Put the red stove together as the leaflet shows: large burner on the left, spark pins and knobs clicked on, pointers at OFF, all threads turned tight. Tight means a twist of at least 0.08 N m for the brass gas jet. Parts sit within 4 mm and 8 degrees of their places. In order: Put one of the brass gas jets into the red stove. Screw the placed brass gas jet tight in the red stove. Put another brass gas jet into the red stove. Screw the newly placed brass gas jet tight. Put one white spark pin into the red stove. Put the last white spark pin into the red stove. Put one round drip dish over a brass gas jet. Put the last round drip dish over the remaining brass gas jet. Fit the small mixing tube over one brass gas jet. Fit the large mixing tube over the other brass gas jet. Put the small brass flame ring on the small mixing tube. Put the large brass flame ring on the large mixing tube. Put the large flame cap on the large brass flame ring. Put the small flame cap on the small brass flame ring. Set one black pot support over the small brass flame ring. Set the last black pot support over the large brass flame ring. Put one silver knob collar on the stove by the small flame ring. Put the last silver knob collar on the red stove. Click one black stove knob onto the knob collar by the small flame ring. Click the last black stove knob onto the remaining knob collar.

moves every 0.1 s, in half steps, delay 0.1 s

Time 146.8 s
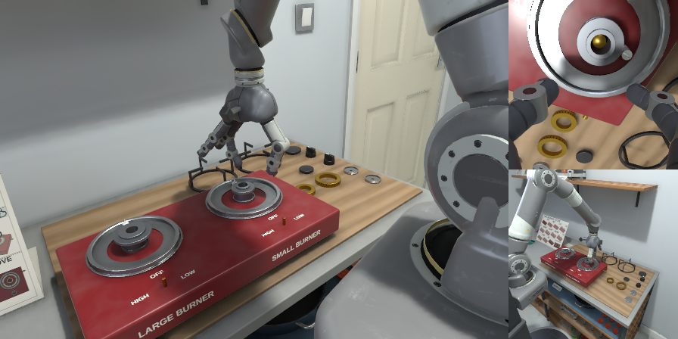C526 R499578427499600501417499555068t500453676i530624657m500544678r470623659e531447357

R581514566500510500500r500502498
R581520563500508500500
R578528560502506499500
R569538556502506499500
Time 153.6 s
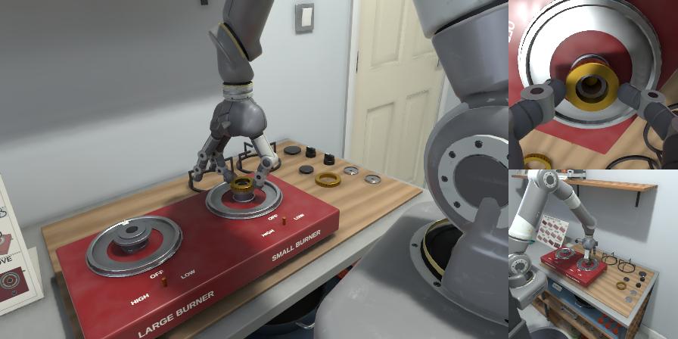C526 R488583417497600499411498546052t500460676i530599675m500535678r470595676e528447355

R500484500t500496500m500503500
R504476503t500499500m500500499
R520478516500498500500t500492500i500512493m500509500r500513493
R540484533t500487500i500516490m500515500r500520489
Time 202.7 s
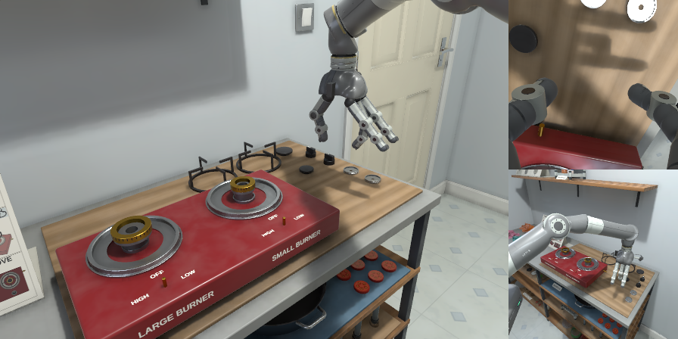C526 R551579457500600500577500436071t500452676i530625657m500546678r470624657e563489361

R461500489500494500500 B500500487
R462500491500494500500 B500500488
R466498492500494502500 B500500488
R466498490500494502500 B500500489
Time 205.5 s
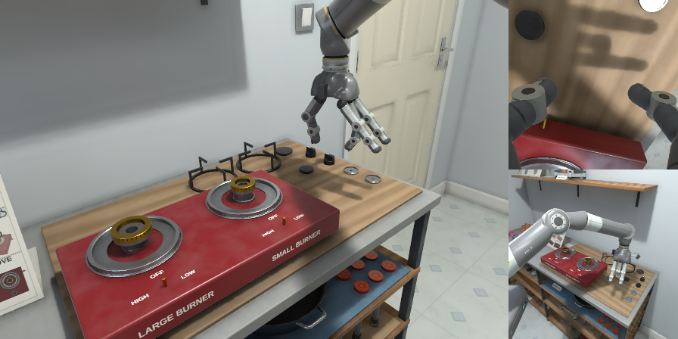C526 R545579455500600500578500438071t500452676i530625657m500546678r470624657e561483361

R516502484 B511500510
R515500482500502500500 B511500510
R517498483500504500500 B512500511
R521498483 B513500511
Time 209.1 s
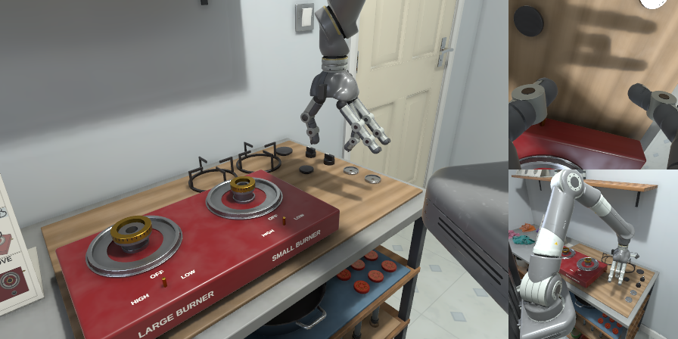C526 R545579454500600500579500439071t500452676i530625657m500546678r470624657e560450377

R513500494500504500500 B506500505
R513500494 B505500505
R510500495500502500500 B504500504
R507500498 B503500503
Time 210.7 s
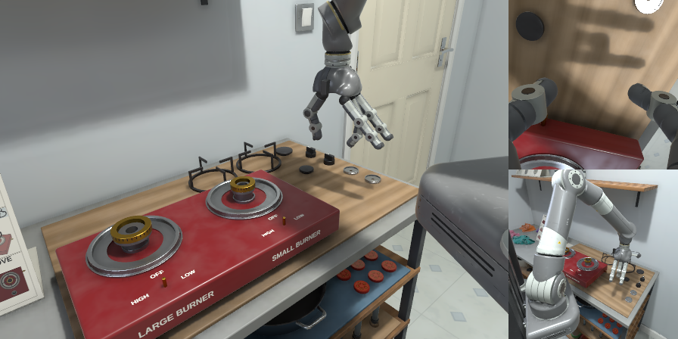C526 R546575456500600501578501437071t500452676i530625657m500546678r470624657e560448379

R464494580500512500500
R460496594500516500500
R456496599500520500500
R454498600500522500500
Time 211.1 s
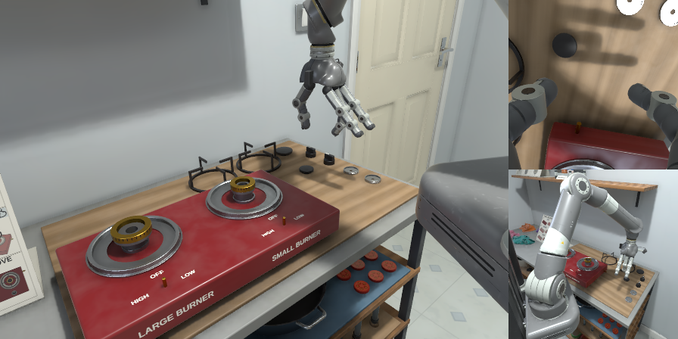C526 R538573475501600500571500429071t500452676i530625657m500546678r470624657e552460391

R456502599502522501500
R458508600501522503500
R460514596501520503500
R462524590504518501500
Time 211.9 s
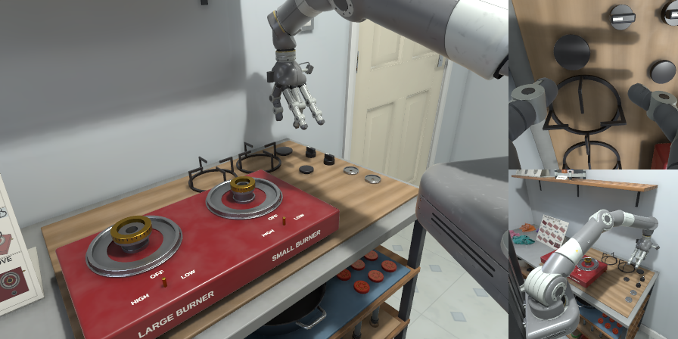C526 R520584513501600499548498412071t500452676i530625657m500546678r470624657e548501422

R492556520
R496544511
R498532506501502503500
R499518502
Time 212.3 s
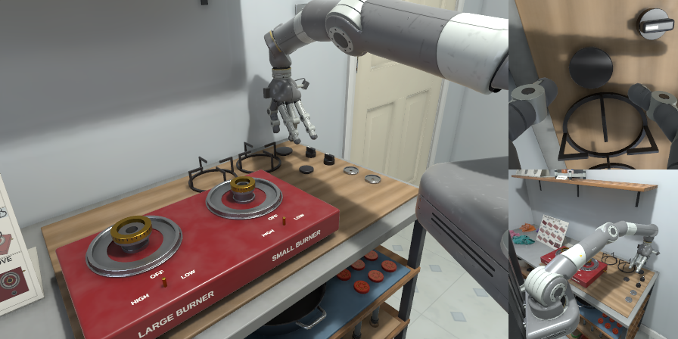C526 R518596517501600500546499411071t500452676i530625657m500546678r470624657e549510425

R499506502
R500502500
hold
hold
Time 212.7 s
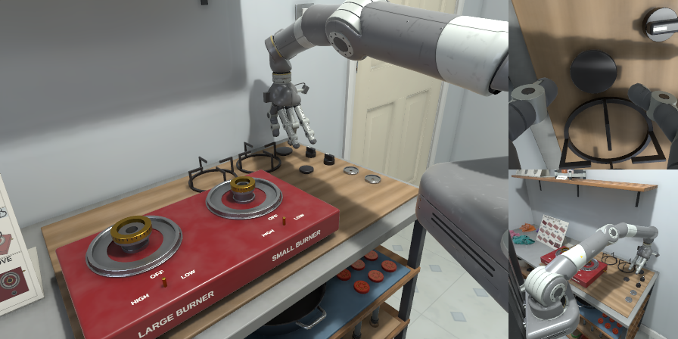C526 R518597517500600500545500411071t500452676i530625657m500546678r470624657e549510425

hold
hold
R500508500
R501520498
R503534499
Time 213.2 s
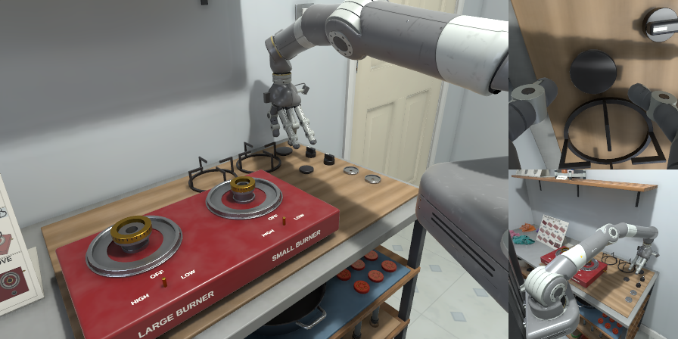C526 R518599517500600500545500411071t500452676i530625657m500546678r470624657e549511425

R501542498
R503540499
R502530501t500501500m500499500
R500518500t500504500i500499501m500494500r500499500
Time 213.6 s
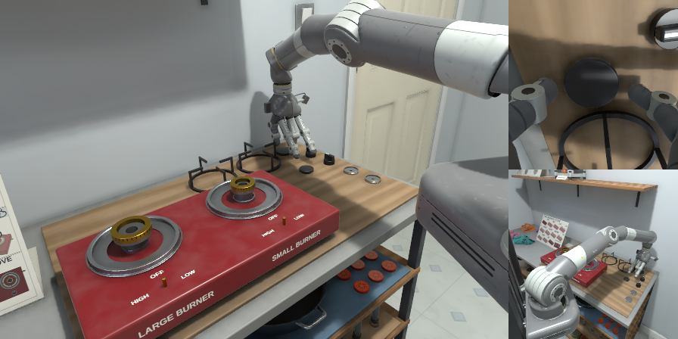C526 R519607517500600500545500411071t500452676i530625657m500546678r470624657e549515426

R500510500t500502500i500500499m500497500r500500499
Rt500504500i500499501m500493500r500499500
Rt500508499i500496503m500487498r500495504
Rt500511498i500494505m500481497r500494505
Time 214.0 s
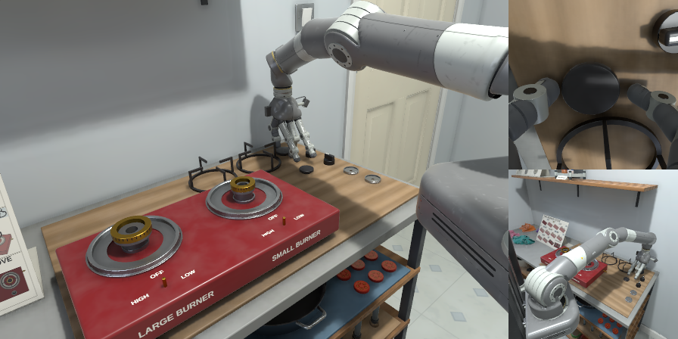C526 R519608517500600500545500411067t500454676i530622660m500544678r470623658e549516426

Rt500512498i500491507m500483497r500492506
Rt500513498i500492506m500487498r500492506
Ri500492506m500487498r500492505
Rt500513499i500492505r500492505
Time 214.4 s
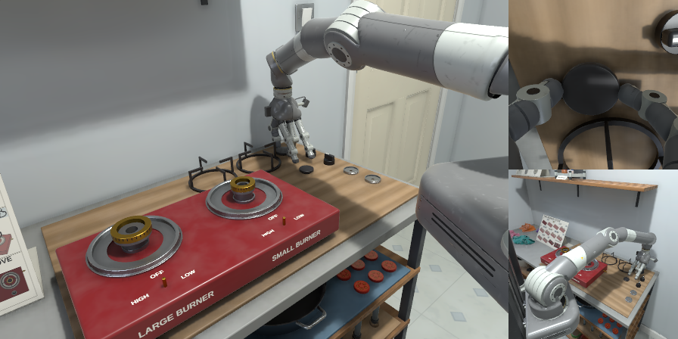C526 R519608517500600500545501411054t500458675i530613666m500535677r470614665e549515426

Ri500492505r500492505
Ri500493504r500493504
Ri500493504m500486497r500494504
R501500498i500494503m500485497r500494504
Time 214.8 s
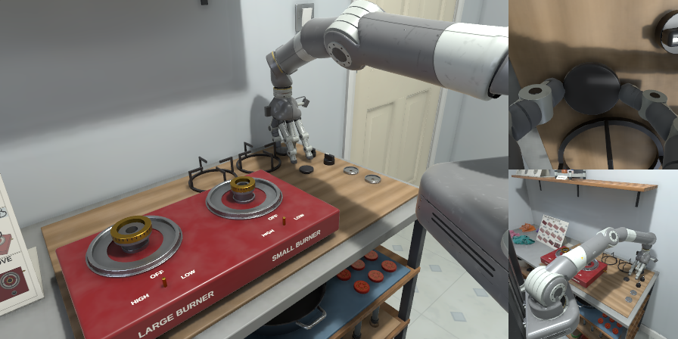C526 R518608517500600501545501411053t500459676i530605672m500536677r470605670e549515426

R501494498t500511498i500495503r500495503
R501478498i500496502r500494503
R499456497500498500500i500496502r500493504
R495438491500494500500
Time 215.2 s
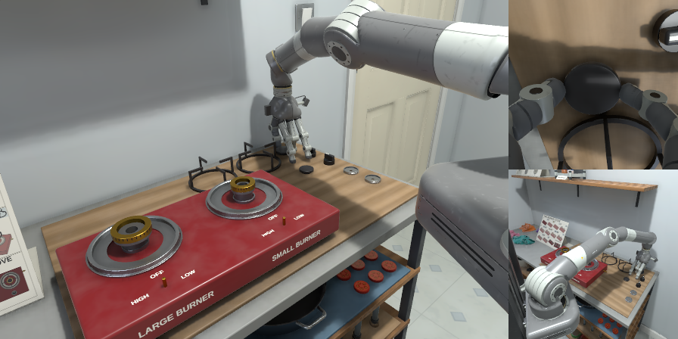C526 R518605517500600500545500411053t500460676i530599675m500536677r470599674e548512425

R490422481501492498500
R481416467501488498500
R473418450500484500500
R463430436498478499500
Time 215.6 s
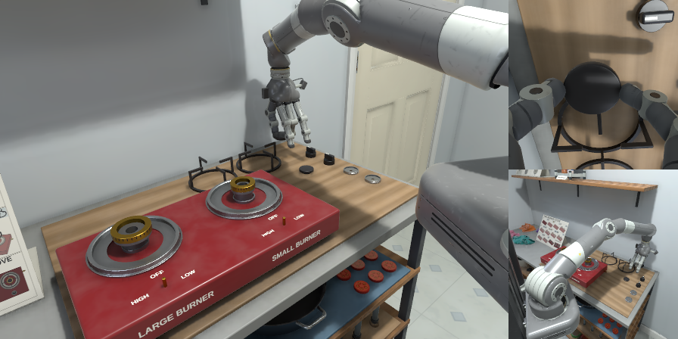C526 R515588512500600501552501415053t500460676i530597676m500536677r470595676e545497417

R456444426498472499500
R453458419498466499500
R451468413498464499500
R449478413498462499500
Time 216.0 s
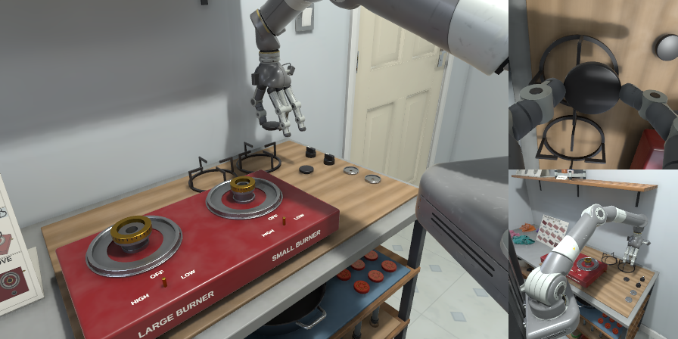C526 R506577495500600501570501429053t500460676i530597676m500536677r470595677e540482403

R447486412499458497500
R449492411501454498500
R448496410500452500500
R449496411498452499500
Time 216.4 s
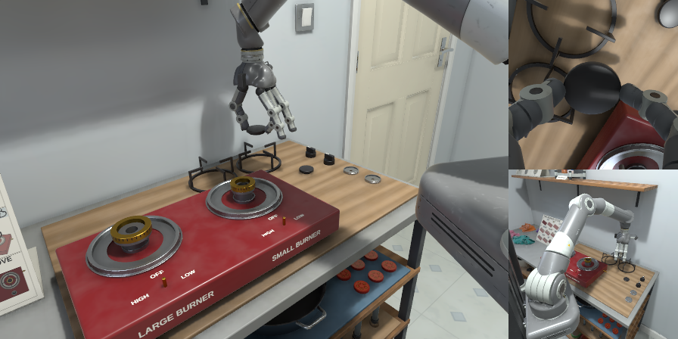C526 R494574475500600501590501456053t500460676i530597676m500536677r470595677e538472390

R449498411498452499500
R449500411498450499500
R448500410498448499500
R448500410498450499500
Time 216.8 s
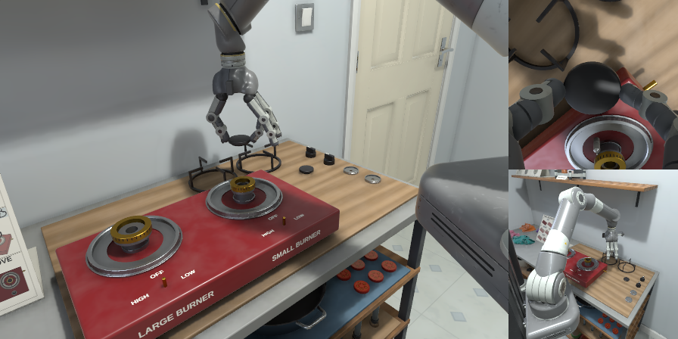C526 R483574455500600500600500494053t500460676i530597676m500536677r470595677e537467381

R447498412500450500500
R449500411500450500500
R449498411498450499500
R449500411498450499500
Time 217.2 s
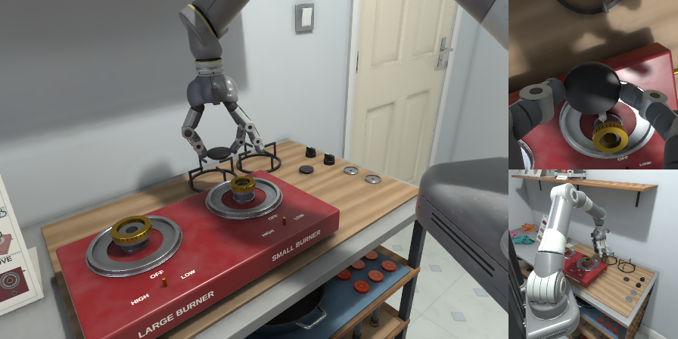C526 R471574435500600501595499533053t500460676i530597676m500536677r470595677e537464373

R447500412497452501500
R449500413499454502500
R449498413500456500500
R449498411500458500500
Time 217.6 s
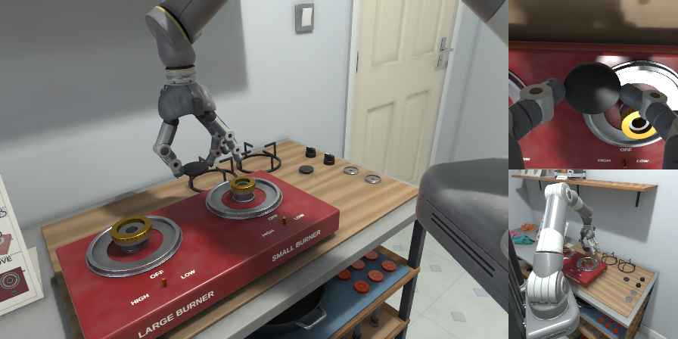C526 R459575416500600500576500565053t500460676i530597676m500536677r470595677e535463367

R448500410499460502500
R449500413497464501500
R452500416498466499500
R455502424500472500500
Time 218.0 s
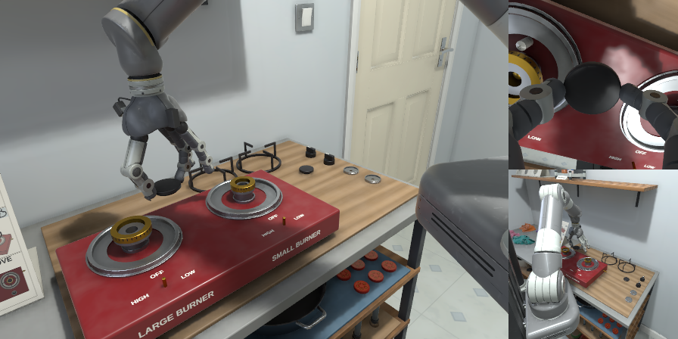C526 R448574396500600500553500585053t500460676i530597676m500536677r470595677e531466361

R462502433500478500500
R470502445499484502500
R477502461499490502500
R485500473500492500500
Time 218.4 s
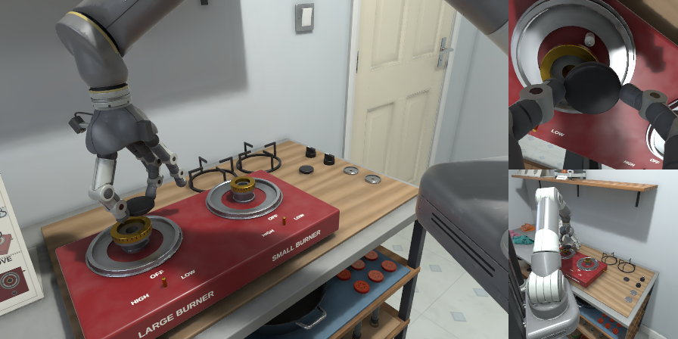C526 R440575382500600500539500592053t500460676i530597676m500536677r470595677e528469357

R491500484
R496502490499498502500
hold
hold
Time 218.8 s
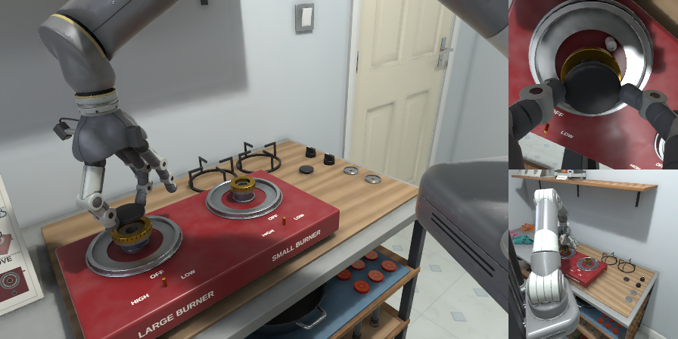C526 R438576378500600500536500593053t500460676i530597676m500536677r470595677e527470356

hold
R502506501
R504512501
R504516501
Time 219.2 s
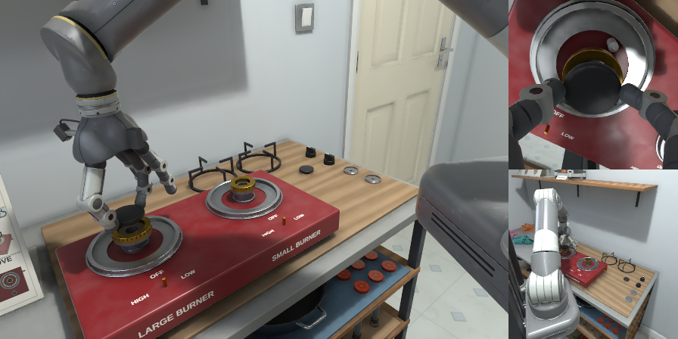C526 R438577378500600500536500593053t500460676i530597676m500536677r470595677e527470356

R502518501
R502516501
R500512500
R500506500
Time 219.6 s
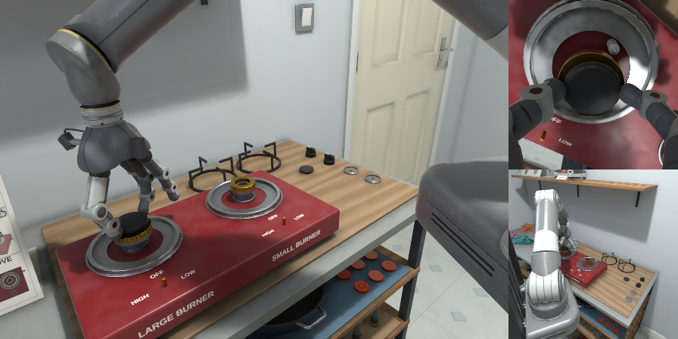C526 R438581379500600500536500593053t500460676i530597676m500536677r470595677e526471356

R500504500
hold
R502502501498500499500
hold
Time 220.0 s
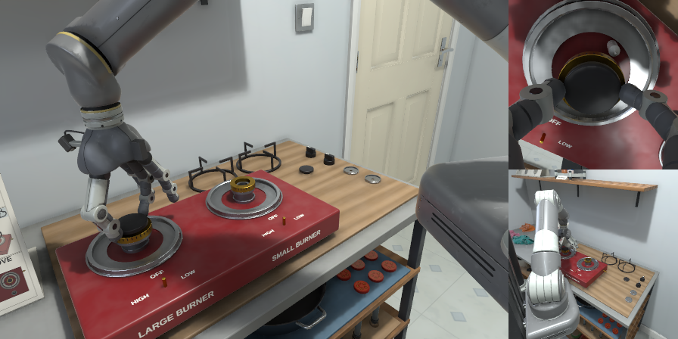C526 R438581379500600500536500593053t500460676i530597676m500536677r470595677e526471357

hold
R500502500t500510498i500499500m500485497
Rt500501502i500503498m500494501r500505497
Rt500482506i500514492m500511504r500515492
Rt500460504i500523485m500534505r500521487
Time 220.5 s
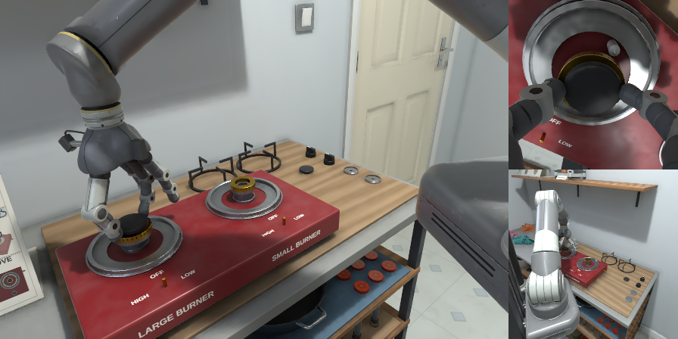C526 R438581379500600499536501593055t500458677i530597675m500536678r470597675e526471357

Rt500452498i500523485m500551501r500521486
R500502500t500462495i500517487m500544497r500516489
Rm500526495r500510492
Rr500507495
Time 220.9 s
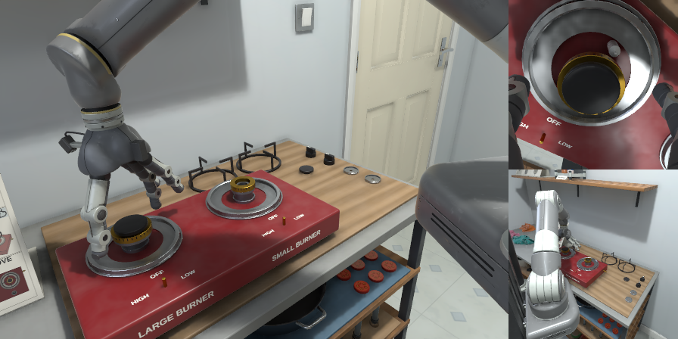C526 R438581379500600499536501593148t500413678i530623659m500585680r470620660e526472357

hold
R500498500t500497499i500503497
R502486501t500498499i500503497
R505474504500498500500t500503500i500505495m500496500
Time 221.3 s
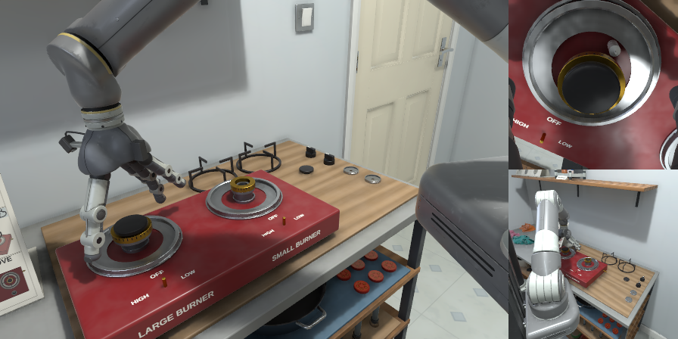C526 R438581379500600499536501593152t500408676i530619662m500590678r470625657e526471357

R518468520500492500500t500512500m500488500
R536470538500484500500
R556476559500474500500t500510499m500490499
R568482572500464500500t500508499m500490499
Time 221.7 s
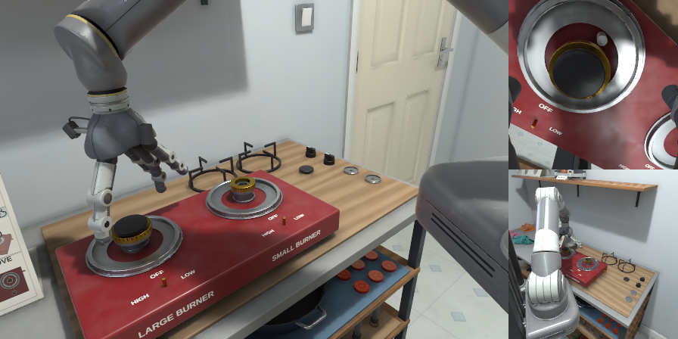C526 R444575385500600499527501596137t500418677i530619662m500579679r470625657e532464361

R572488578501458498500t500507499m500490499
R574494579501452498500t500507500m500489500
R574496579500448500500t500507500m500488500
R574496579500446500500t500507500m500488500
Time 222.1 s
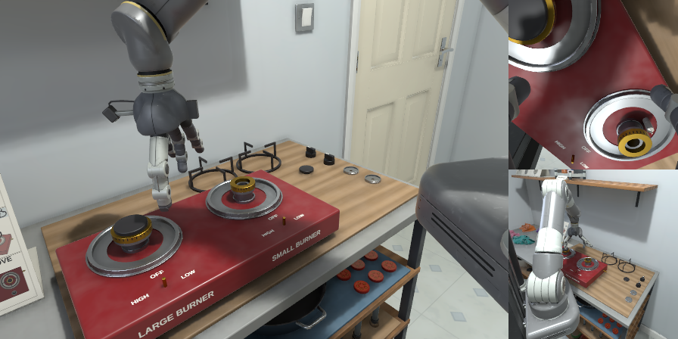C526 R460573402500600500492500600118t500426676i530619662m500567678r470625657e543457370

R573496577501442498500t500508500m500488500
R573500577501440498500t500508500m500488500
R574500579500438500500t500509500m500488498
R574500579500436500500t500509500m500488494
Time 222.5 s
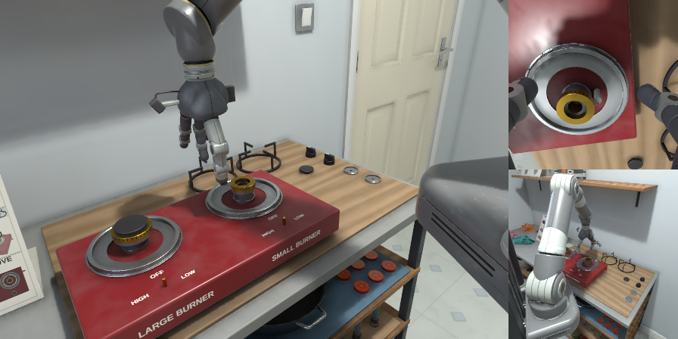C526 R476572419500600500449500586095t500434676i530619662m500552678r470625657e553453379

R574498579502434501500t500509500m500488488
R572500578502434501500t500510500m500488484
R574500579501436498500t500510500m500496493
R574500579501438498500t500510499m500496493
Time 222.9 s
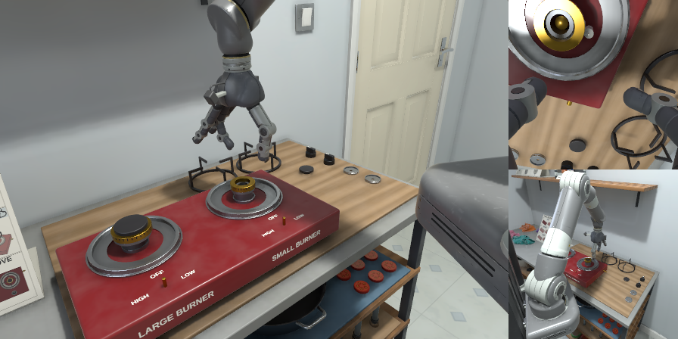C526 R493572437499600501414498550069t500444676i530619662m500536664r470625657e562451388

R572502578500438500500t500511492
R572506578500440500500t500512487
R574510579500444500500t500512484m500500499
R573516577500446500500t500508493m500498499r500499501
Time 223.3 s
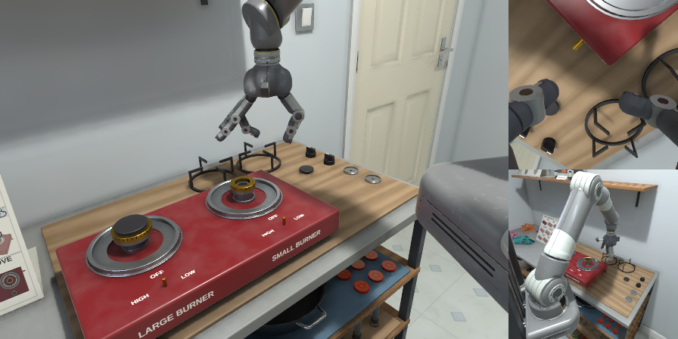C526 R509573455498600500400498505053t500458668i530619662m500534660r470625657e572453397

R571526576500450500500t500502503i500503497m500494498r500496504
R568536572500456500500t500498503i500506495m500501500r500499500
R560550565500464500500t500500495m500502501
R551560555500472500500t500500497i500506495m500499500r500501499
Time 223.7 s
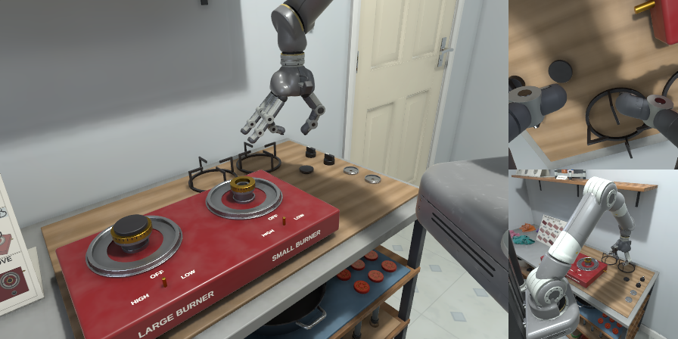C526 R524580471498600499405498469046t500462665i530619662m500531659r470622660e578459408

R538564541502480501500t500501494i500504497m500502500
R524562527502488501500m500501500r500503497
R512552513502494501500t500501498r500505496
R506540507502496501500
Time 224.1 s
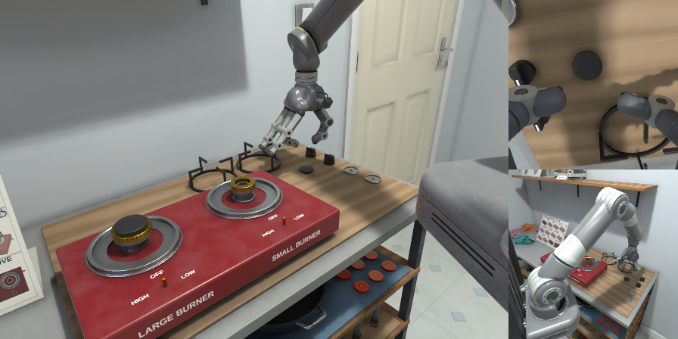C526 R532594479498600499410498456047t500463658i530624658m500533660r470620661e580466417

R502526501
R501514498r500504496
R500504500
Rr500503497
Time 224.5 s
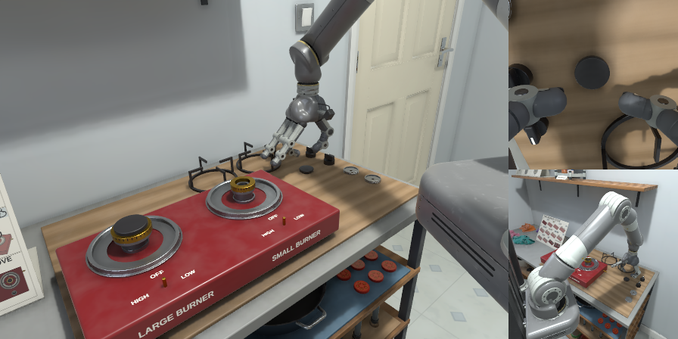C526 R532599480498600499411498455047t500464658i530624658m500534660r470622659e580468418

Rr500504496
R500500500r500503497
R500502500
R501510498
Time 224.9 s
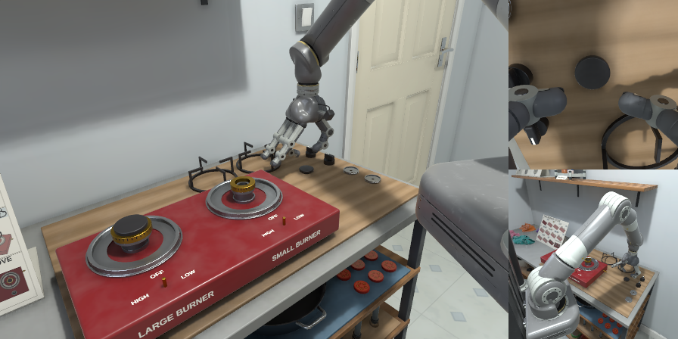C526 R532599480498600499411498455047t500464658i530624658m500534660r470621660e580468418

R501520498
R499534497r500503497
R499544497e484522513
R500540500
